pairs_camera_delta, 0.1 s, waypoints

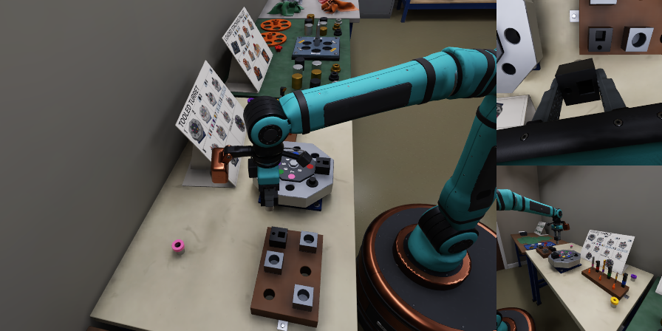R 52 73 772, 7 72 69, 0 69 -72, 44. Camera 1573, -7 -72 -69

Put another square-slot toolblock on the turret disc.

position x=+10 y=-77 z=+79 rotation rx=+3.7 ry=+31.7 rz=+30.3 grip=-12
